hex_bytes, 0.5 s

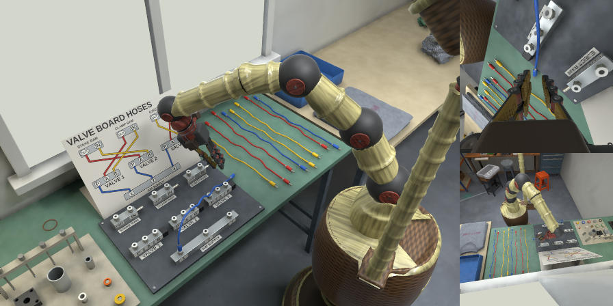R -54 950 947, 48 88 3, -87 47 15, 22. Base. Camera 1049, 0 69 72, 100 1 0

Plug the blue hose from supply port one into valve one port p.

7E682E900875821727D59800800800
